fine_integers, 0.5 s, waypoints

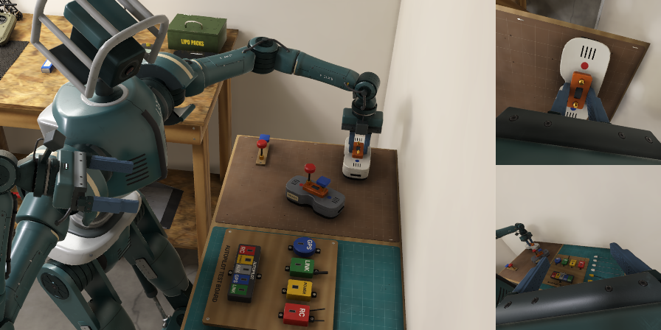R 261 -279 461, 79 54 -29, 58 -81 8, 110. L 491 534 63, 0 -1 -100, 97 23 0, 30. Base. Camera 774 -985 1162, -30 73 -61, 92 39 1
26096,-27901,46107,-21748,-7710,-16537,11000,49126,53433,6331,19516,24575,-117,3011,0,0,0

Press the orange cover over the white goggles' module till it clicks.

26065,-27925,46097,-21744,-7708,-16542,11000,49124,53455,5950,19335,24720,-112,4411,-7,15,5
